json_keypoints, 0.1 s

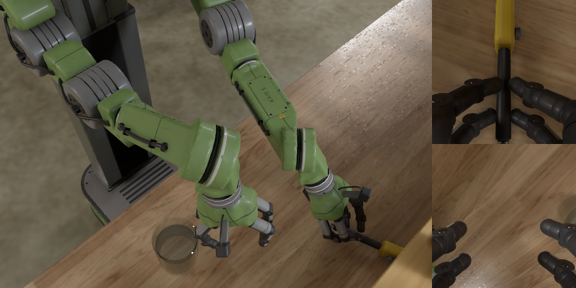R 653 -153 168, 14 14 -98, -70 -69 -19, 71, tips 19 -43 146, 18 43 147, -18 43 147, -18 -43 147. L 776 70 33, 58 20 -79, 33 -94 1, 3, tips 18 11 145, 18 -8 145, -18 -14 147, -18 14 147. Camera 839 -380 859, -42 39 -82, 68 73 0
{"right": {"points": [636.3, -169.0, 285.8, 684.3, -121.3, 176.8, 621.3, -183.9, 159.3], "thumb": [18.5, -43.2, 146.4], "index": [18.4, 43.4, 146.8], "middle": [-18.4, 43.1, 146.8], "ring": [-18.4, -43.1, 146.6]}, "left": {"points": [706.5, 46.1, 127.6, 780.4, 59.0, 33.1, 772.6, 81.2, 33.0], "thumb": [18.4, 11.4, 145.2], "index": [18.4, -8.1, 144.6], "middle": [-18.4, -13.8, 146.5], "ring": [-18.4, 13.7, 146.6]}}

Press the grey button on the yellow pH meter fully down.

{"right": {"points": [636.5, -169.0, 285.6, 684.4, -121.4, 176.7, 621.5, -183.8, 159.2], "thumb": [18.5, -43.5, 147.1], "index": [18.4, 43.9, 147.0], "middle": [-18.4, 43.2, 146.8], "ring": [-18.4, -43.3, 146.5]}, "left": {"points": [706.6, 46.1, 127.7, 779.8, 60.7, 33.3, 773.2, 79.6, 33.2], "thumb": [18.4, -1.8, 138.1], "index": [18.4, 10.1, 133.9], "middle": [-18.4, 11.2, 133.5], "ring": [-18.4, -11.3, 133.6]}}
